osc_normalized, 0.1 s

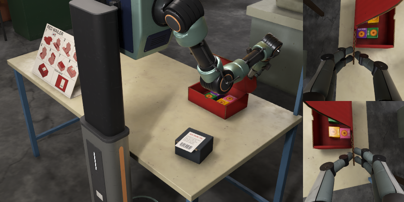R 599 -164 201, 24 44 -87, 96 0 27, 0, tips 0 -9 146, 12 8 148, -12 8 147. L 598 150 200, 25 -44 -87, -96 -1 -27, 1, tips 0 10 146, 12 -8 147, -12 -8 147. Base. Camera -762 -1068 1048, 55 65 -52, 76 -65 -3

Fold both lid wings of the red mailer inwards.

[-0.005, 0.006, -0.002, 0.024, 0.026, -0.074, 1.00, 0.000, 0.045, -0.023, 0.000, -0.034, -0.014, 0.000, -0.034, -0.014, -0.006, -0.001, 0.001, -0.018, 0.023, 0.072, 1.00, 0.000, -0.043, -0.022, 0.000, 0.031, -0.015, 0.000, 0.031, -0.017, 0.000, 0.000, 0.000]
